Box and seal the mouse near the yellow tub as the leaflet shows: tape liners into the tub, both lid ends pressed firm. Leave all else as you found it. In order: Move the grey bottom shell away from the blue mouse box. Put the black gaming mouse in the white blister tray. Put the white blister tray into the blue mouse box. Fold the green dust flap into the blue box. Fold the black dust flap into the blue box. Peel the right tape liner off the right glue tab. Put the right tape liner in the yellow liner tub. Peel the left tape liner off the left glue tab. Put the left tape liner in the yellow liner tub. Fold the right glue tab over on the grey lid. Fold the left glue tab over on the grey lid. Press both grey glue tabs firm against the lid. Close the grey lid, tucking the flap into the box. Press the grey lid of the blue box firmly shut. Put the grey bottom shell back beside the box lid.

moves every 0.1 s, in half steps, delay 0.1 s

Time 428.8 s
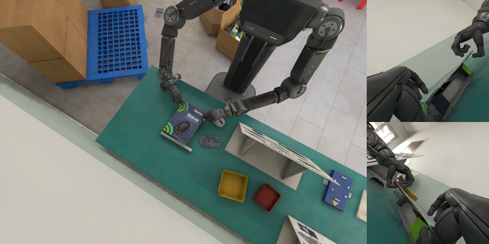C572 R497736359529570435529429436012t514521591i515555591m505536563r492534556l482533550e493677457 L529735336431571483569571517012t514479590i515445591m505464562r492466556l482467550e646706365

Rt500503500i500495500 Lt500497500i500505500
Rt501503500i501495500 Lt500496500i500505500
Rt501504500i501495500 Li500505500
Rt500504500i500495500 Lt500496500i501505500
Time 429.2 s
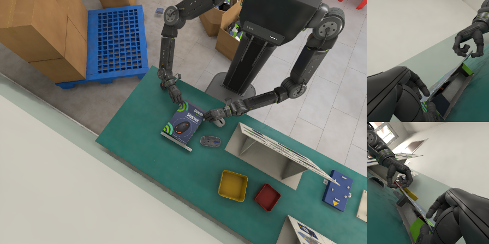C572 R497736359529570435529429436005t514525591i515549592m505536563r492534556l482533550e493677457 L529735336431571483569571517005t515475590i515451592m505464562r492466556l482467550e646706365

Ri499500500 Li501505500
Rt500504500i500501500 Lt500501500i500501500
Rt500505500 Lt500498499i500503498m500500499r500500499l500500499
Lt501495497i501505496m500500497r500500498l500500498
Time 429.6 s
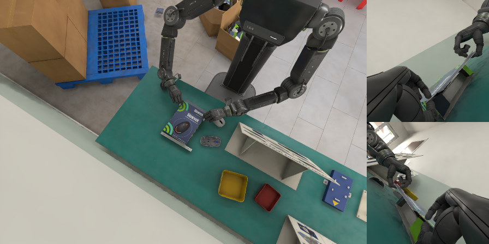C572 R497736359529570435529429436000t515529591i515547592m505536563r492534556l482533550e493677457 L529735336431571483569571517001t515473591i516455592m505464562r492466556l482467550e646706365

Rt500505499 Lt501492496i502507495r500500497l501500498
Rt500505499 Lm500500497l501500498
Rt500501499i500498499 L503500501t500493497i500508496m500500497r500500498l501500498
Rt501503497i501495497m500500498r500500499l500500499 Li498506498r500500498l500500498
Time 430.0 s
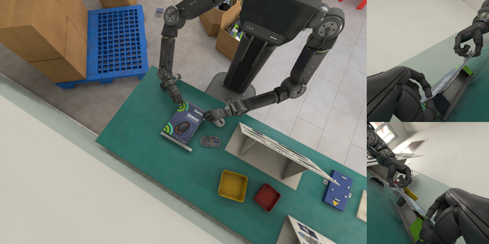C572 R497736359529570435529429436000t514533591i516548592m505536563r492534556l482533550e493677457 L529735336431571483568571517000t515470589i519457590m505463559r492466553l483467548e646706365

Rt501506495i501492495m500500497r500500497l501500498 Lm500500497r500500498l500500498
Rt501508495i501492495 Lt502493497r500500498l500500498
Rm500500497r500500497l501500498 Lm500500498r500500498
Rl501500498 Lm500500498r500500498l500499498
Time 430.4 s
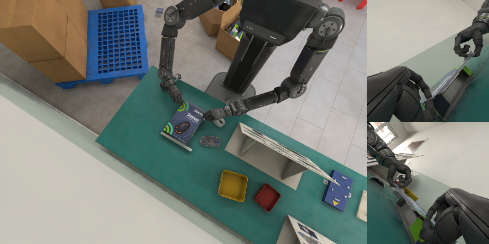C572 R497736359529570435529429436000t515533590i516546591m505536560r492534553l482533549e493677457 L529735336431571483568571517000t514470590i517457591m505463556r492467551l482467546e646706365

Rm500500497r500500498
Rr500500498l500500498
Lm500499499r499499499l500499499
Rm500500497r500500498l500500498
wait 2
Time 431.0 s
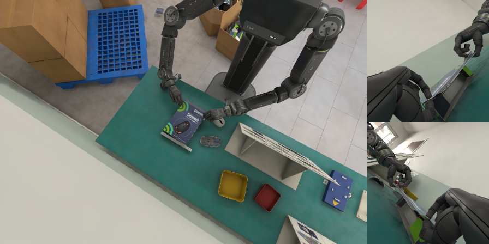C572 R497736359529570435529429436000t515534590i516546591m505537556r492533550l482533545e493677457 L529735336431571483568571517000t514470590i517457591m505463553r492466548l482465543e646706365

Rm500501499r500501498l500501499 Lr500499499
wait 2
Rt502513492i503488493r499501500l500501499
Rt503519486i504482487
Rr500501500
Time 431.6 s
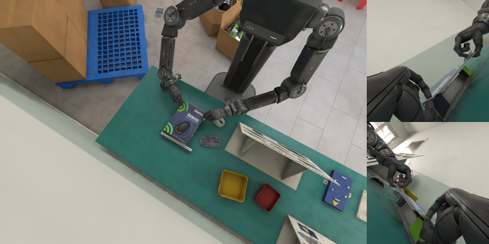C572 R497736359529570435529429436000t515534590i516546591m505537553r491535548l482534543e493677457 L529735336431571483568571517000t514470590i517457591m505462553r492465547l482465543e646706365

Rt503519486r500501499
Ri504482487r500501499
Rm500500499
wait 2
L508502494t503493497r500499500
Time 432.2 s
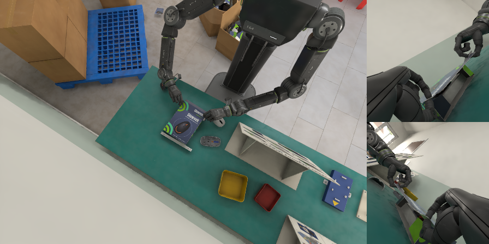C572 R497736359529570435529429436000t515534590i516546591m505537553r491536547l482535543e493677457 L529735336431570483568571517000t514470590i517457591m505462553r492465547l482465543e646706365

L515502489
L520502486
L524500484
L525500483
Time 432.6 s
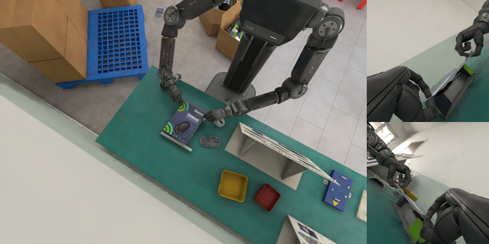C572 R497736359529570435529429436000t515535590i516546591m505537552r491536547l482535543e493677457 L531735335431570483568571517000t517469590i517455592m505462553r492464547l482465543e647706364

L524498482
L524494482
L522482485t500494497i501509495
L515466490t499494497i501507495
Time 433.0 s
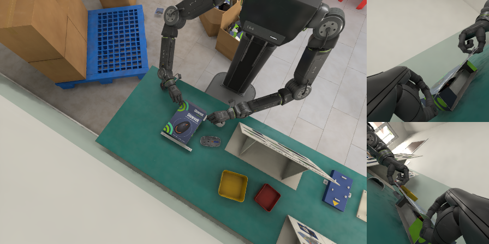C572 R497735359529570435529429436000t515535590i516546591m505537552r491536547l482535543e493677457 L534734332431571483569571518000t517467589i517459591m505462553r492464547l482465543e650705362

L506454495498502496500t499493497
L499462498
hold
hold
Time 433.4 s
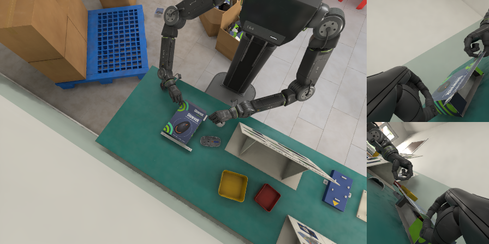C572 R497735359529570435529429436000t515535590i516546591m505537552r491536547l482535543e493677457 L535728331433572483570570516000t516467589i516459591m505462553r492464547l482465543e653703359

L501498502i502507495m500500499r500499499
R503498501500500500500 Lt499499500i501502499m500499498l500499499
Lt499500500i501501499m500500501r500500501l500500501
Li500501499m500501503r500501502
Lm500501504r500501503l501501502
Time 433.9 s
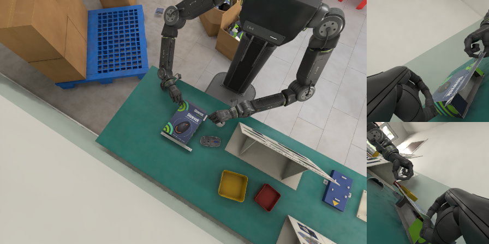C572 R497735359529570435529428436000t515535590i516546591m505537552r491536547l482535543e493677457 L535728331433572483570570516000t515468590i517458591m505462553r492464547l482465543e653703359

L503498501r500501502l501501502
Lm500500502
L491494504497502490500r500500501
L475488508491506477500
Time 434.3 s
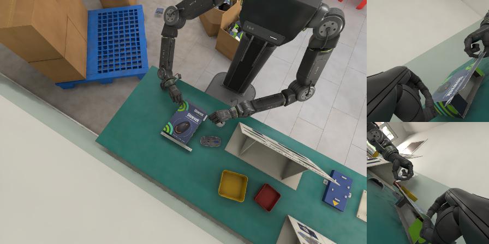C572 R497735359529570435528428436000t515535590i516546591m505537552r491536547l482535543e493677457 L535728331433572483570570516000t515468590i516458591m505463556r492465550l482466545e653703359

L460486513487508464500
L454490511485510459500
L452494512486510456500i501502499
L454498511486510458500
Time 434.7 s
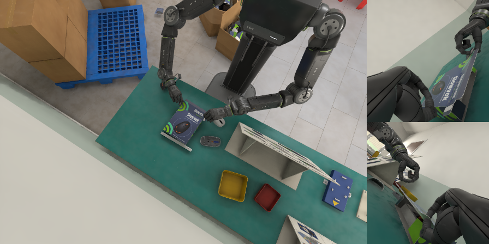C572 R497735359529570435528428436000t515535590i516546591m505537552r491536547l482535543e493677457 L529727332447582480583556509000t515468590i516458591m505463556r492465550l482466546e647700354

L454498511485510459500i500502499
L454498511485510459500
L452498510484510457500
L452500512486510456500
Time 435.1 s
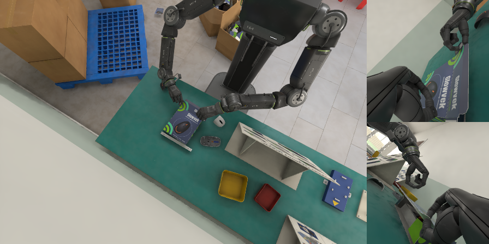C572 R497735359529570435528428436000t515535590i516546591m505537552r491536547l482535543e493677457 L520728334469592474595531499000t515468590i516458591m505463557r492465550l482466546e631692347

L452502512486510456500
L454504511486510458500
L462530509487510464500
L472566507492506473500
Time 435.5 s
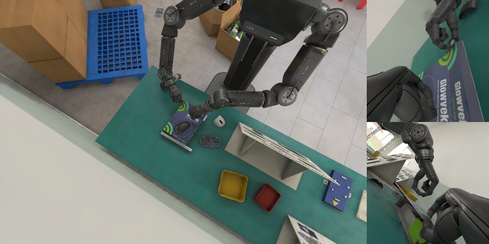C572 R497735359529570435528428436000t515535590i516546591m505537552r491536547l482535543e493677457 L513729335491594468599507491000t515468590i516458591m505463557r492465550l482466546e615684347

L487570506495504485500
L495546503
L503520501t499498500
R502500499 L504516500t500495499i501504499
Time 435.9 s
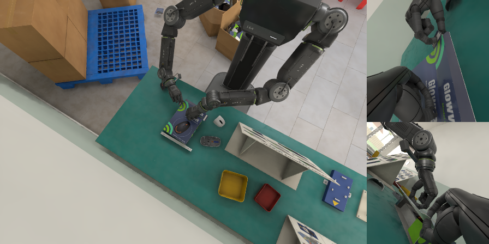C572 R497735359529570435528428436000t515535590i516545591m505537552r491536547l482535543e493677457 L511737336496594466599500490000t515468589i517459589m505463557r492465550l482466546e609684350

Lt500492497i501506497m500500499r500500499l500500499
Lt501492497m500500498r500500498
Rt502513491i503488492 Lm500500498l500500498
R502500504t501503498i501497498 Lm500500498r500499498
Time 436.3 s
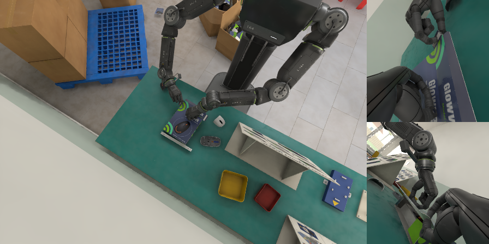C572 R497735359529570435528428436000t515535590i516545591m505537552r491536547l482535543e493677457 L511737336496594466599500489000t515468589i517460589m505463555r492465549l482466545e609684350

R503498505t500499500i500501500 Lm500499498l500499499
Rt500499500i500501500
Rt500498500i500502500 Lr499500499l500499499
R501498502500502500500t500497500i500502500 Lt501493498i501506498m500500499
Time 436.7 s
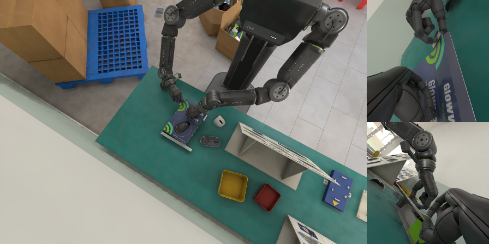C572 R498735360529570435529429436000t515533591i516547591m505537552r491536547l482535543e493677458 L511737336496594466599500489000t515468589i517460589m505462553r492464548l482465543e609684350

Rt500493500i499506500m500499502r500500501l500500501 Lt500498501i500501501m500500498r500499498l500499499
Rt500490501i499508500m500499506r500497503l501498502 Lt500496500i500502500m500500501r500500501l500500501
R501500497i499507500m500499507r500499505l500498504 Lt501493498i501505498
Rt499496500r500499503l500499503 Lt501492497i501506497r500500501
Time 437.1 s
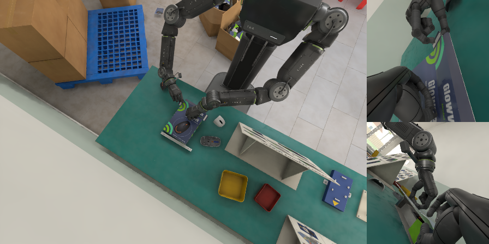C572 R497735360529570435528429436008t515525591i515554591m505536556r492534549l482533544e493677458 L511737336496594466599500489000t515468589i517460589m505462553r492464547l481465543e609684350

Rm500500504r500500502
Rr500500502l501500501 Lm500500499r500500499l500500499
Rl501500501
Rm500501501r500500502l500500501
Rt501501500i500499500r500500503l500500503
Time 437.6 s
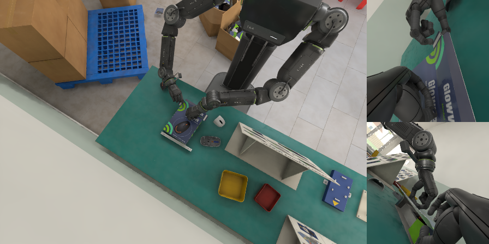C572 R498735360529570435528429436011t514522591i515557591m505537562r492534554l482533548e493677458 L511737336496594466599500489000t515468589i517460589m505462553r492464547l481465543e609684350

Rt501505500i501495500r500500502
Ri500495500
Ri500495500
Ri500495500
Rt500501500i501495500
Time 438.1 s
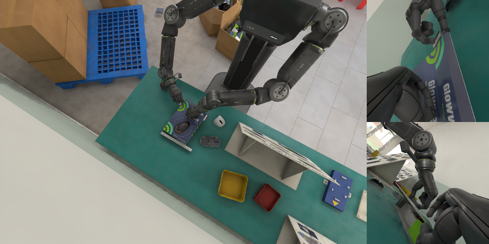C572 R498735360529570435528429436004t515527591i515551592m505537562r492534555l482533550e493677458 L511737336496594466599500489000t515468589i517460589m505462553r492464547l481465543e609684350

Rt500502500i501495500
Rt500503500i501495500
Rt500504500i501495500
Rt500504500i499500500
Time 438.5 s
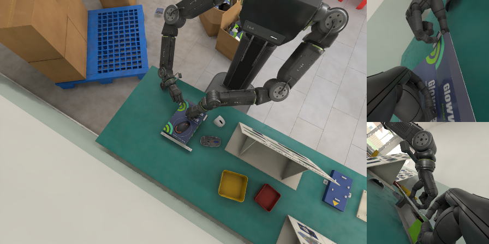C572 R497735360529570435528429436000t515529591i516546592m505537562r492534555l482533550e493677458 L511737336496594466599500489000t515468589i517460589m505462553r492464547l481465543e609684350

Rt500501498i500498498
Rt501504497i501495496m500500498r500500498l500500498
Rt501506496i502492495m500500497l501500498
Rr500500497l501500498
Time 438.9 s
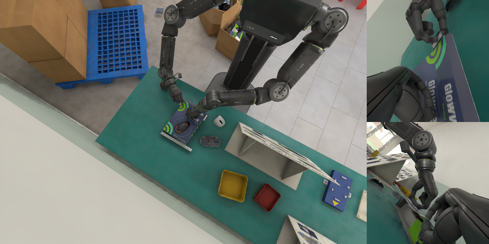C572 R498735360529570435528429436000t515531590i516545591m506537562r492534555l482533550e493677458 L511737336496594466599500489000t515468589i517460589m505462553r492464547l481465543e609684350

Rt500507496i500492496m500500497l501500498
Rr500500498
Rm500500497r500500498l500500498
Rt501508496r500500498l500500498
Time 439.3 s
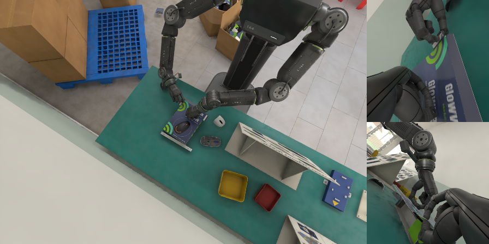C572 R498735360529570434528428436000t515531590i519543591m506537558r492534552l483533547e493677458 L511737336496594466599500489000t515468589i517460589m505462553r492464547l481465543e609684350

hold
Rm500500498r500500498l500500498
hold
hold
Rm500501498r500501499l500501499
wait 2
R495500504
R489498510r500501499l500501499
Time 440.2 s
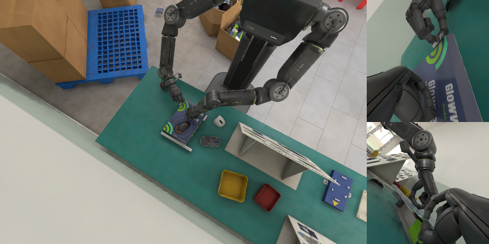C572 R497735360529570434528428436000t515531591i519543591m506538553r492534548l482534543e493677458 L511737336496594466599500489000t515468589i517460589m505462553r492464547l481465543e609684350

R483498515
R479498517t501508495i498491494
R477496517
R479494517t501508496i499492495r499501499
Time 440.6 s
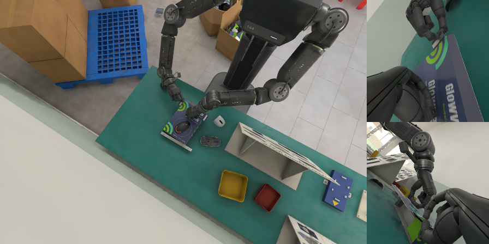C572 R496735361529570434528428436000t516533590i518542591m506538553r492535547l482535543e493676459 L511737336496594466599501489000t515468589i517459589m505462553r492464547l481465543e609684350

R476486516t500508496
R480478514i500494496
R486462509t501508496
R495452504 Lt500494499i500504499m500500499r500499499
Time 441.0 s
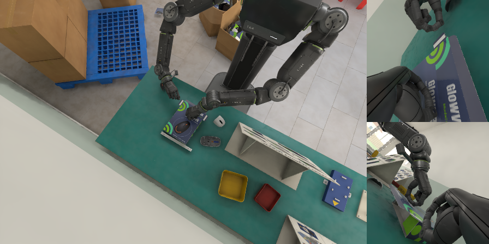C572 R492733364529570435528429436000t515533590i517541591m506538553r491536547l482535542e492674460 L511737336496594466599500489000t515468589i517460589m505462553r492464547l481465543e609684350

R501460502 Lt500498501i500501501
Lt500497500i500502500m500500502r500500501l501500501
R502492499t501506497i501495497m500500499r500501499 Lt501494498i501505498r500501502l501501502
Rt500501499i500499499r500501500 Lt501492497i501506497r500501501l501500501
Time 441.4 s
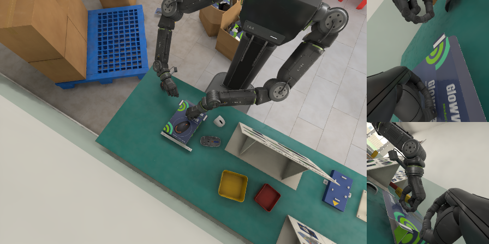C572 R491727365528570435528429436000t515533590i517541591m506538553r491536547l482535542e490670463 L511737336496594466599500489000t515468589i517459589m505462552r492464547l481465543e609684350

Ri500500499m500499502r500499502l500500501 Lm500500499
Rm500499503r500499503l501499502 Lm500500499r500499499l500499499
Rm500499503r500499503l501499503
Rm500500502
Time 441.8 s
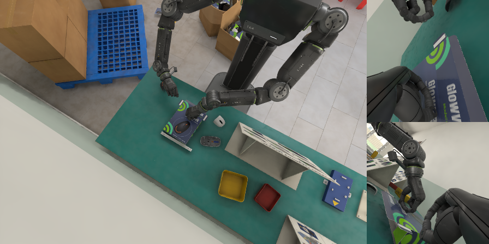C572 R491726365529570435528429436000t514533590i516542591m506537555r491535550l482534545e490670463 L511737336496594466599500489000t515468589i517460589m505462553r492464547l482465543e609684350

R499500498m500500502
hold
Rr500499501
hold
Lt500497500i500502500m500499498r500499498l500500499
Lt500498501i500501501m500500501r500501500l500501500
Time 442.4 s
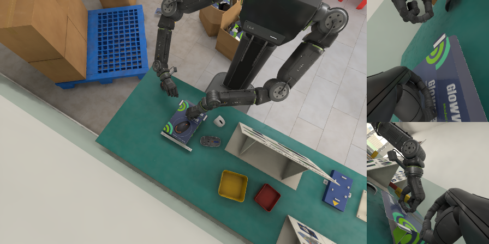C572 R491726365529570435528429436000t514533590i516542591m506537557r491534551l482534546e490670463 L511737336496594466599500489000t515468589i517460589m505462552r492463546l482465542e609684350

Lt500499501i500500501m500501502r500501502l501501502
Rt501500500i500501500m500500501l500500501 Lt500495499i500504499m500501503
Rt500493501i499509501m500500502r500500502 Lt501492497i501506497m500500501
Rt499486501i498518501m500501503r500499503l500500501 Lm500500499r500500499l500500499
Rt499485500i497519500m500501503l500500501
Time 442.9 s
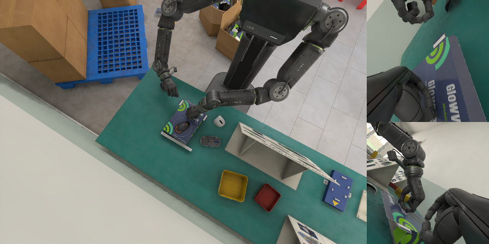C572 R491726365529570435528429436001t514529590i516548591m506537558r492534552l482534547e490670463 L511737336496594466599500489000t515468589i517459589m505463555r492464549l482466544e609684350

Rt499489500i498512500m500500504r500500502l500500501 Ll500499499
Rr500500502l500500501 Lm500499499
Rl500500501
Rt500499500l500500501
Rl500500501 Lr499499499
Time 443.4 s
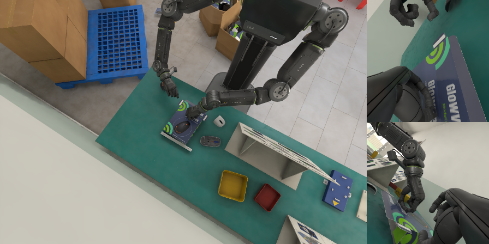C572 R491726365529570435528429436022t513515590i513564592m506537562r492533555l482534549e490670463 L511737336496594466599500489000t515468589i517459589m506462553r491464547l482465543e609684350

hold
Rl501499502
hold
R505508496l500499501
R513518489
R519530484
R521536483
R518536487
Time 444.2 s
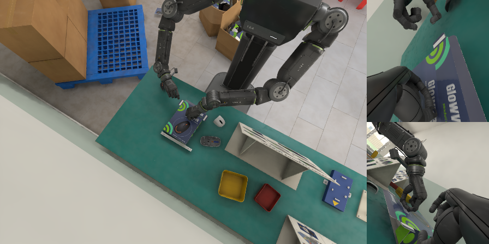C572 R493730363529570434528428436022t513515590i513564592m506537562r492533556l482533550e491673461 L511737336496594466599500489000t515468589i517459589m506462553r491463547l482465543e609684350

R518532487
R518524487
R522516485
R518508487
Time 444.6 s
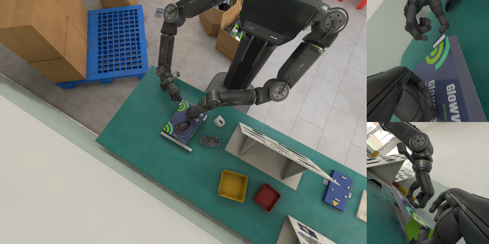C572 R496735361529570434528428436022t513515590i513564592m506537562r492533556l482533550e493677458 L511737336496594466599500489000t515468589i517459589m506462553r491463547l482465543e609684350

hold
hold
hold
R502500499
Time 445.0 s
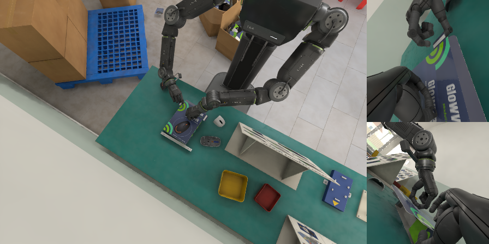C572 R498735359529570435528429436022t513515590i513564592m506537562r492533556l482533550e493677458 L511737336496594466599500489000t515468589i517459589m506462553r491463547l482465543e609684350

hold
Rt500502500i500497500l501500500
R499500498t501504500i501495500
R499500498500498500500i501495500
Rt501504500i501495500
Ri500495500
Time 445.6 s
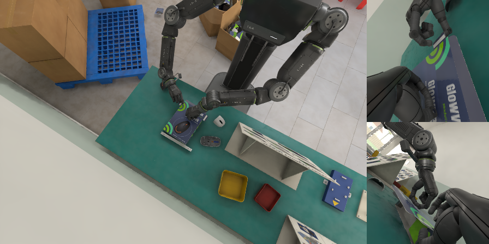C572 R497735359529570435528428436015t514519590i514558592m506537562r492533556l482533550e493677457 L511737336496594466599500489000t515468589i517459589m506462553r491463547l482465543e609684350

Rt500502500i500495500
Rt500502500i501495500
Rt500503500i501495500
Rt500504500i500495500
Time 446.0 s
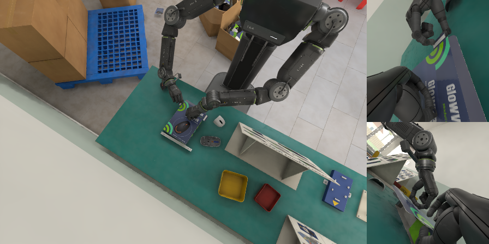C572 R497735359529570435529428436009t514523591i515551592m506537562r492533556l482533550e493677457 L511737336496594466599500489000t515468589i517459589m506462553r491463547l482465543e609684350

Rt500504500i500495500
Rt500504500i500495500
Rt500504500i501495500
Ri501495500
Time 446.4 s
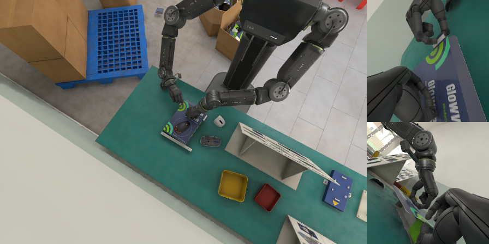C572 R497735359529570435529428436002t514526591i516546592m506537562r492533556l482533550e493677457 L511737336496594466599500489000t515468589i517459589m506462553r491463547l482465543e609684350

Rt500500499i500499499
Rt500502498i500498498m500500499r500501499l500500499
Rt501505497i501496496m500500497r500500497l500500498
Rt501507496i501495496l501500498
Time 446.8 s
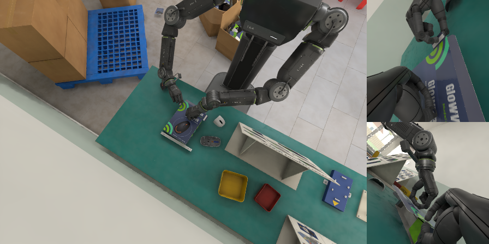C572 R497735359529570435529428436000t514528590i516543591m506537562r492534555l482533550e493677457 L511737336496594466599500489000t515468589i517459589m506462553r491463547l482465543e609684350

Rt501508497i501493497m500500497r500500498l501500498
Rm500500497r500500498l501500498
Ri501493497r500500498l500500498
Rm500500497r500500498l500500498
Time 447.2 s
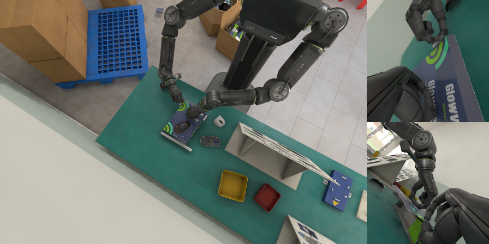C572 R497735359529570435529428436000t515529590i518542590m506537558r492534552l483533547e493677457 L511737336496594466599500489000t515468589i517459589m506462553r491463547l482465543e609684350

Rr500500498l500500498
R500502500m500500498r500500498
R498500501m500500498r500501498l500501498
R496498502
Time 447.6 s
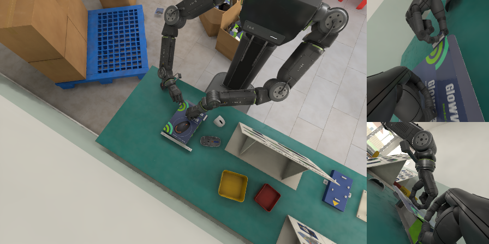C572 R497735359529570435529428436000t514529590i517542591m506537555r492533549l482533545e493677457 L511737336496594466599500489000t515468589i517459589m506462553r491463547l482465543e609684350

R494498505
Rm500501499r500501499l500501499
hold
hold
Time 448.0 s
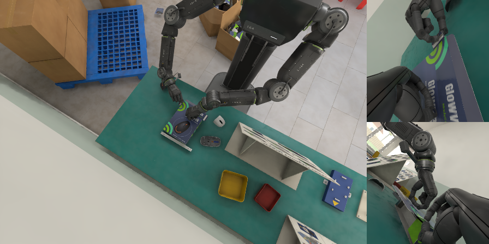C572 R497735360529570435529428436000t515530590i517542591m506538553r492535548l482534543e493677457 L511737336496594466599501489000t515468589i517459589m506462553r491463547l482465543e609684350

R496500502
Ri501493495r499501499
hold
hold
R500500500
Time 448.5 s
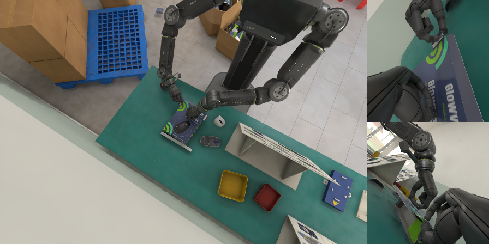C572 R497735360529570435529428436000t515530590i517542591m506538553r491536547l482535543e493677457 L511737336496594466599501489000t515468589i517459589m506462553r491463547l482465543e609684350

hold
hold
hold
R500500500
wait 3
Rt500505497i500495497
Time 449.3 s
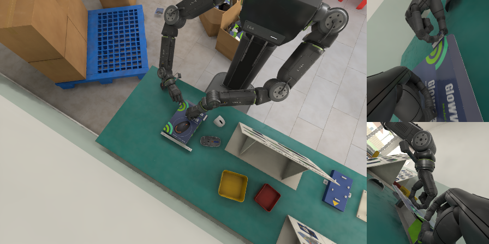C572 R497735360529570435529428436000t515530590i517542591m506538553r491536547l482535543e493677457 L511737336496594466599500489000t515468589i517459589m506462553r491463547l482465543e609684350

Rt500501499i500499499
Rt500499500i501500500
Rt500499500i500501500
Rt500498500i500502500
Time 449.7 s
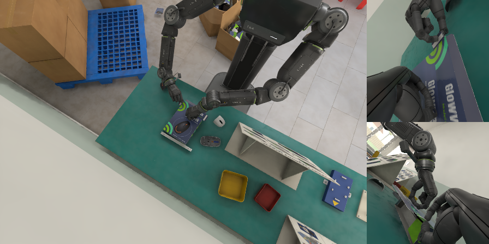C572 R497735360529570435529428436000t515529591i517543591m506538553r491536547l482535543e493677458 L511737336496594466599500489000t515468589i517459589m506462553r491463547l482465543e609684350

Rt500497500i500503500
Rt500496500i500504500
Rt500499500i499506501m500499504r500498502l500499502
Rt500502500m500498506r500498505l500499504
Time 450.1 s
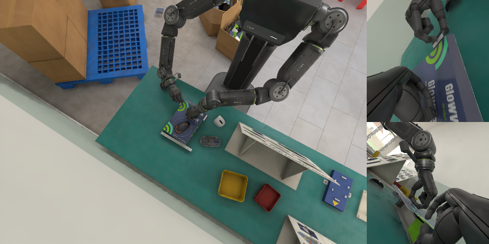C572 R497735360529570435529429436004t515525591i517547591m506538553r491536547l482535543e493677458 L511737336496594466599500489000t515468589i517459589m506462553r491463547l482465543e609684350

Rm500499506
Rr500500503l501499503
R503502496500496500500
R505504496500492500500r500500502
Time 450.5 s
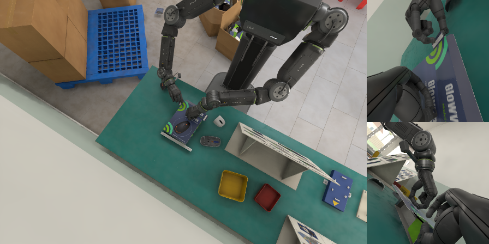C572 R497735360529570435529428436003t515527591i516550592m506537560r491534552l482533547e493677458 L511737336496594466599500489000t515468589i517459589m506462553r491463547l482465543e609684350

R505504493501488502500l500500501
R507504492501486502500m500500501
R507502492500484500500l500500501
R505498493500484500500
